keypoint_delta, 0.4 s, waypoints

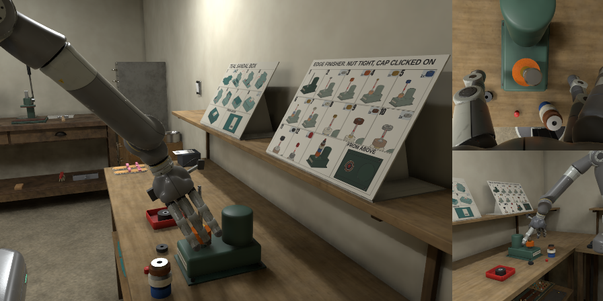R -85 410 881, 42 90 13, 35 -3 -94, 152, tips 0 -93 176, 30 125 157, 0 90 178, -30 125 157. Camera 543, 0 23 97, 100 0 0

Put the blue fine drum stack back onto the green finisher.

R462497456483507475469511514t500515501i500500500m500485500r500500500
